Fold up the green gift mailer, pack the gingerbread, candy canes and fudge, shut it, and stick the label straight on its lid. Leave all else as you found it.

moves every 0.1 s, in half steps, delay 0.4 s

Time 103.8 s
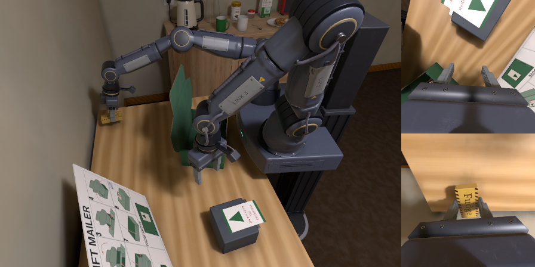C543 R398679473480598494530500405044e483601495 L504657369500600500426500433066e553537361

R503410502
R503444499
R502480501
R502500501
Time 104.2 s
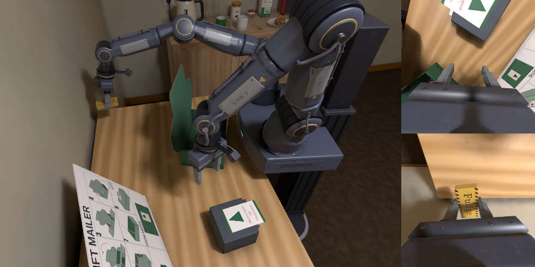C543 R398656473480598493530500405044e486589496 L504657369500600500426500433066e553538361

hold
hold
B493503496
B481507490
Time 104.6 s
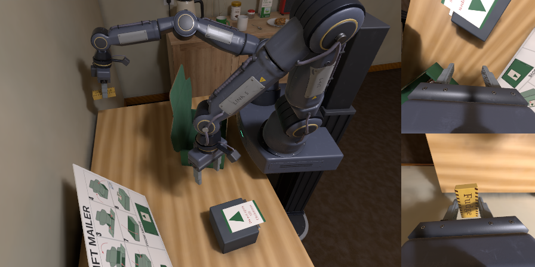C543 R398649473480598493530500405044e486587494 L504657369500600500426500433066e553538361

B468512483
B457517477
B449521473
B444523470
B443523469
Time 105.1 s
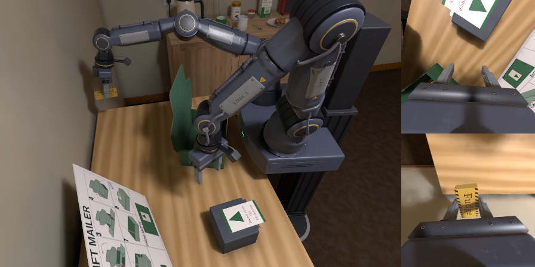C543 R404650475481598494528500404044e495587495 L507657369500600500424500435066e559537359

B447521471
L499500502 B452519474
B461516479
B472511485
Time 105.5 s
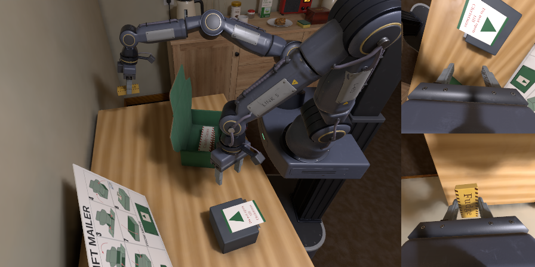C543 R430649481480598496520500402044e523587494 L525657367500600500419500441066e575538353

B485506492
hold
hold
hold
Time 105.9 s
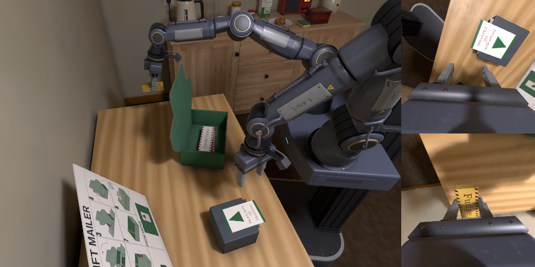C543 R451649484479598497514500401044e541588491 L538657365500600500415500447066e584538348

hold
hold
hold
hold
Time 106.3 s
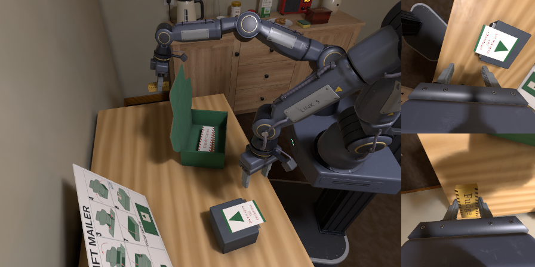C543 R455650485480598497512500401044e545588490 L540657364500600500415500448066e586538347

R531498518500502500500
R562500536500504500500
R580498549
R588502552500504500500
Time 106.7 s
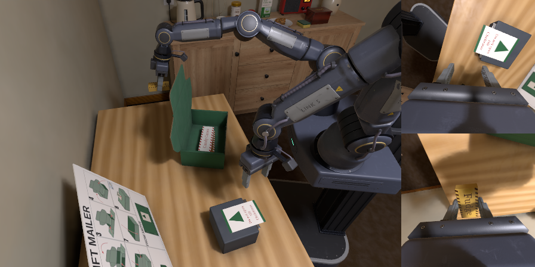C543 R455650485479598497513500401044e545587491 L540657364500600500415500448066e587538347

R597502557500506500500
R600502559498506499500
R598502558499506497500
R597502557501506498500
